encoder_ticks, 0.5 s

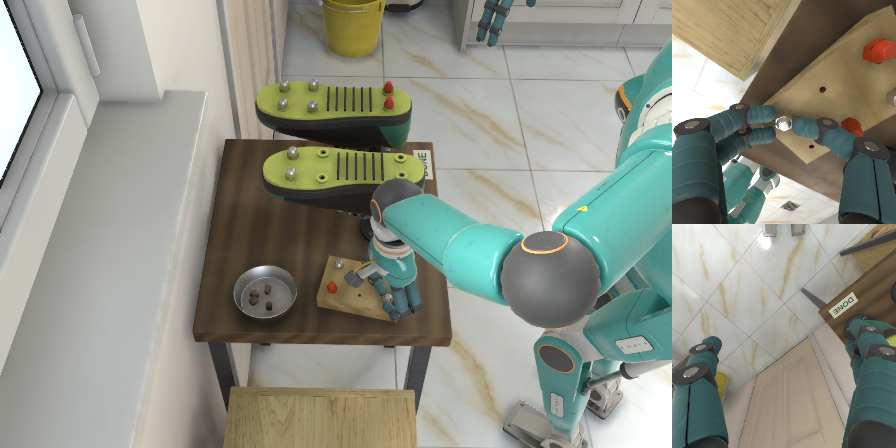R joints 115 44 -64 104 103 -100 -2, 420 -16 260, 0 0 -100, 0 100 0, 126, tips 0 -75 146, 12 74 147, -12 74 147. L joints -37 99 29 120 -93 61 10, 297 470 32, 0 0 -100, 96 -29 0, 14, tips 0 16 130, 12 -15 131, -12 -15 130. Torso joints 425. Base. Camera -38 994 971, 41 -48 -77, -76 -65 1
3361,2545,1315,3232,3223,915,2023,126,0,-75,146,12,74,147,-12,74,147,1629,3173,2381,3413,984,2737,2164,14,0,16,130,12,-15,131,-12,-15,130,425,0,0,2048

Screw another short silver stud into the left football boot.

3361,2545,1315,3232,3223,915,2023,126,0,-75,146,12,74,147,-12,74,147,1629,3173,2380,3413,984,2735,2164,3,0,11,130,12,-8,131,-12,-8,131,425,0,0,2048
